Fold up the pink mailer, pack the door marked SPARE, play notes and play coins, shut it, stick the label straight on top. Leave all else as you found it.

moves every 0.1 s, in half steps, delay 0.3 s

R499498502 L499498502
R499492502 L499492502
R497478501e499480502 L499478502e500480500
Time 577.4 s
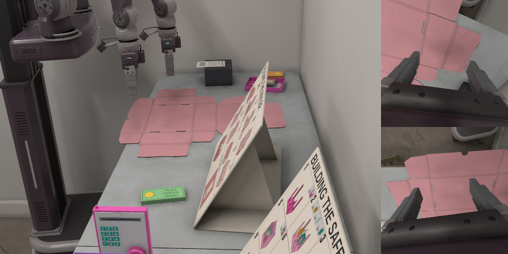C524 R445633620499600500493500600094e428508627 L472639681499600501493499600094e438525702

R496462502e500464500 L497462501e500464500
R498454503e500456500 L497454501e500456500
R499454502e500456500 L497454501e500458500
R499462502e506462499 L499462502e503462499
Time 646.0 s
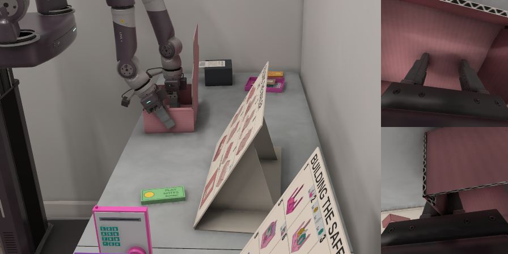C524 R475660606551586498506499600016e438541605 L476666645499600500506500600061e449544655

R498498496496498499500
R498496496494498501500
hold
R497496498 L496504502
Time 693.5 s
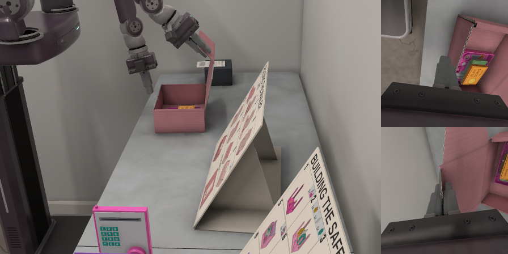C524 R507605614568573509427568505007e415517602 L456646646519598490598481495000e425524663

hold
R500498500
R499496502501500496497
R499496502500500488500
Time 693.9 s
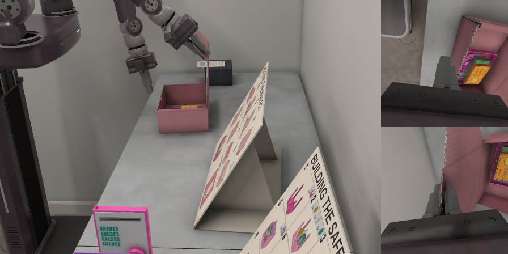C524 R506607615567573509426567505010e413520602 L456646646519598490598481496000e425524663

R499498502500500488500 L497500501
R499500502500502493500 L497502501
Re471542497 L499502502
R498498503e471540497 L499502502
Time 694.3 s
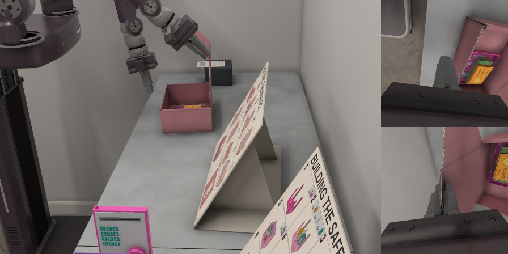C524 R506606614571570510430571505007e412522602 L456646646519598490598481496000e425524663

R497496505499500497505
Re472536499
R495498504500500500497e471538497
Re472540496
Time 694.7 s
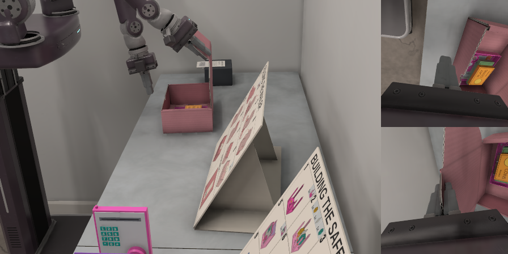C524 R506607614572569509431572505013e412521602 L456647646519598490598481496000e425525663

R499498502500500500497e472540496
Re472538496
Re472540496
Re472540496
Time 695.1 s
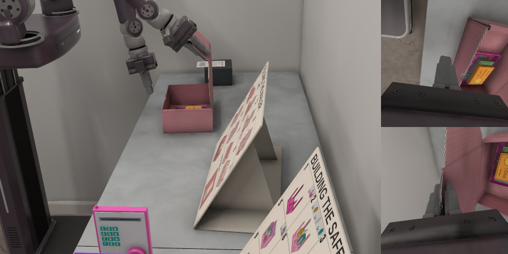C524 R506607615572569509431572505008e412521602 L456647646519598490598481496000e425525663

Re472540496
Re472540496
R499498502500500500505e471540497
Re498504499
R495498504500500500497
R498496503499500497500
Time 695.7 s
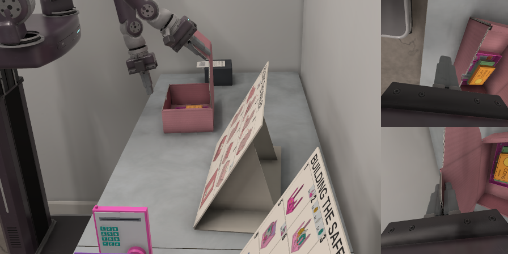C524 R506607614572569509431572505007e410524601 L456647646519598490598481496000e424525663

R496504502500498488497
R495500504499496476500e489516498
R497502505501496462500e500520500 L497498501499500502500
R501504503502494453500e516528501 L497502501
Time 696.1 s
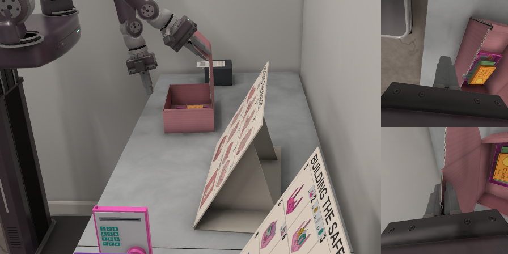C524 R506607615573568509432573504008e411523602 L456647646519598490598481496000e425525663

R502510504501494451500e528544501
R503512502501496448500e540558505
R502516501498498448505e549570506
R503520499495498449500
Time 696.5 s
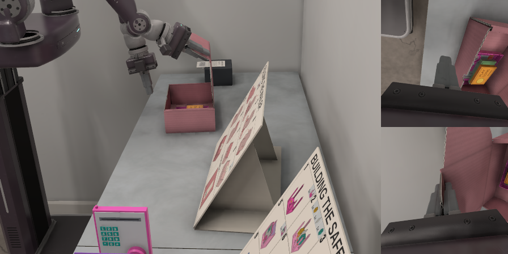C524 R506607615589545513455589503008e413529602 L455647646518598490598482496000e425525663

R506520499495498449496 L500498500500502500500
R503522499497500450500
R497522498498500470500e529572503
R491518499499500494508
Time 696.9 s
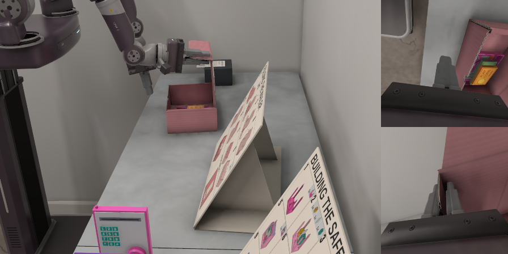C524 R508609616599507514493600500013e421546603 L455647646518598490598481495000e425525663

R477504499501500524500
R460482502504498545510
R445472504504498555500
R438470503504500555504
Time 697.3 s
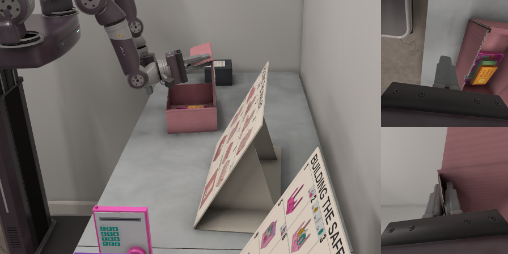C524 R507611616598488515512599499020e424551603 L456647647518598490598482495000e425525663

R442476486502504552500
R451480465499508545500
R456482440497512541500 L500484500
R458482425495516537500 L499468502
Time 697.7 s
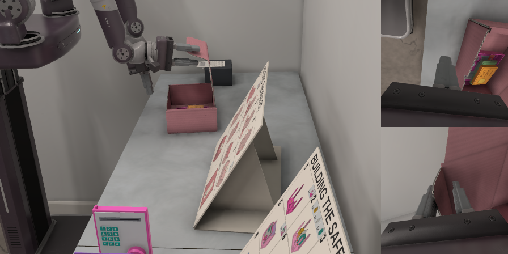C524 R496605616595526515474596502034e412524602 L455647646518598490598482495000e425525663

R469488446495512523500 L497474501
R484494480 L497490501
hold
R500500500 L499500502
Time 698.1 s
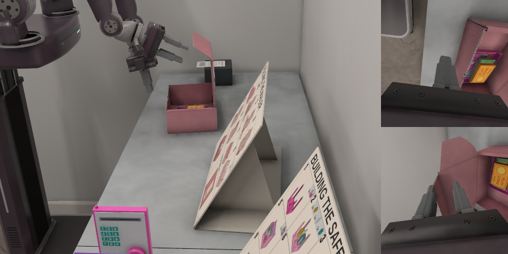C524 R487601603586551506449586504034e404510598 L456643646518598490598482495000e425521664

hold
hold
R496498499501500503500 L498496503500500500510
R500494493499502516500 L500476526505500511500
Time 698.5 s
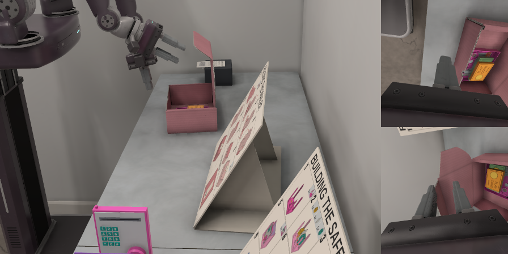C524 R486601602585552505447585503034e404510598 L456643646518598490598482495000e425521663

R502490482499506531500 L502452552512500522500e531450518
R504490476500506540500 L508440568517500525507
R502488475498504547500 L522418594521500523500
R503486471496506553500 L538400613521500516508
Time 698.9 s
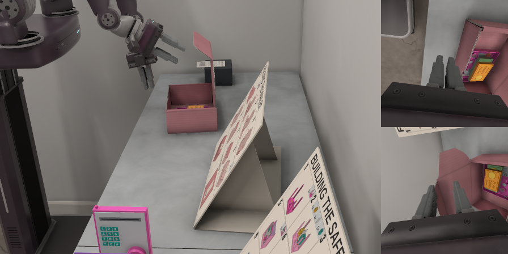C524 R486601600581559504441581504034e403507597 L456639649513599491599486494010e430516664

R507494478496504553500 L543412591
R513506487500502550500 L544424567503500502506
R515516491502502552500 L557424555
R514522493501502553500 L575426539502500501503
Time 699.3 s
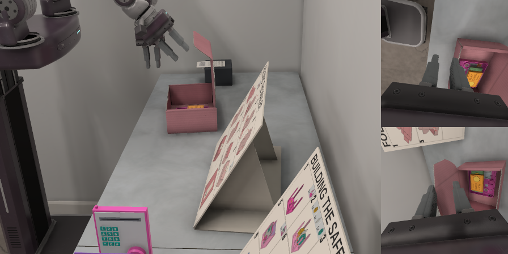C524 R487599595555583499417555506034e408501596 L461623666501600499600499493025e427504677

R515530495501502553500 L592444517
R516536498500500550500 L606464495
R510526499501500532500 L613492485
Re538498501 L606514484
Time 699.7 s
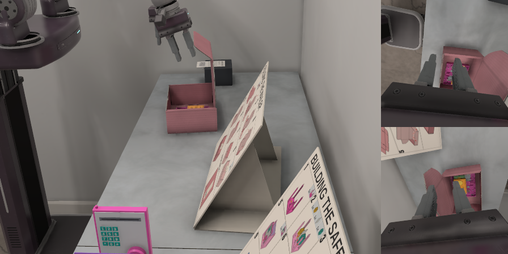C524 R491603593519598500402519507034e425509595 L475608676500600500600500493034e429501683

Re520478499 L562514490
hold
hold
Re522480500 L498498499
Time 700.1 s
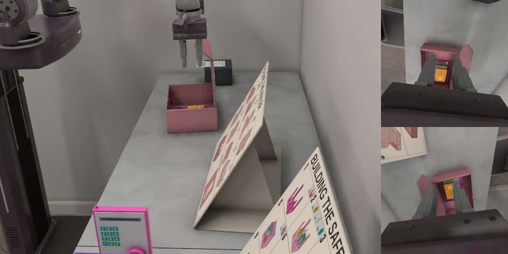C524 R494607593500600500400500507034e432515595 L498608674498600501600502493034e441513681

Re522480500
L501500498
hold
Re520478499 L497498498
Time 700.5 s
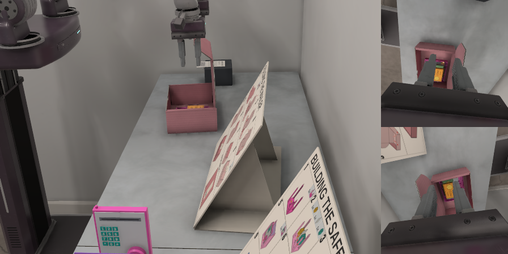C524 R493607593500600500400500507034e432515595 L499608674500600500600500493034e441513681

hold
Re520480499
Re520480499
Re520480499
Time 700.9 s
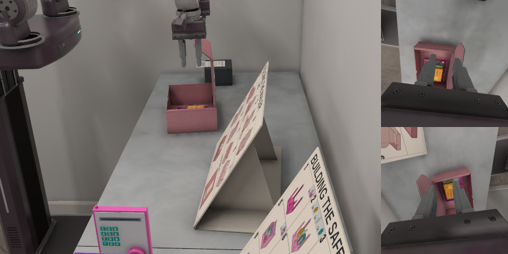C524 R493607593500600500400500507034e432515595 L499608673500600500600500493034e441513681

hold
B504498502
B515493508
B528486515
R508506496 B537482520
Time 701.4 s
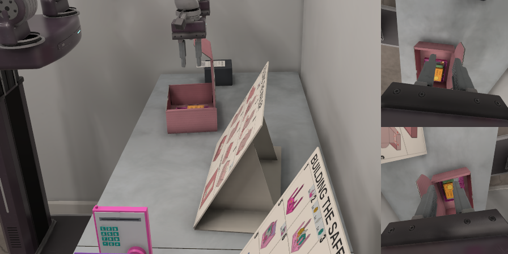C524 R494607593500600500400500507034e433515594 L499608673500600500600500493034e441513681

B538481521
B531485517
B517492509
hold
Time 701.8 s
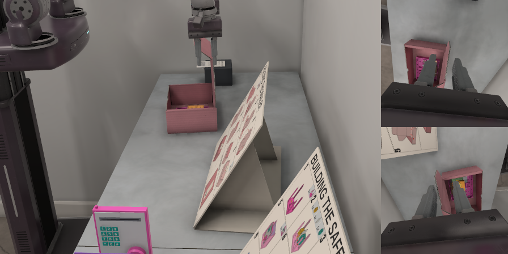C524 R513608592500600500400500501034e450516591 L514609673499600500600501499034e453513678

hold
hold
hold
hold
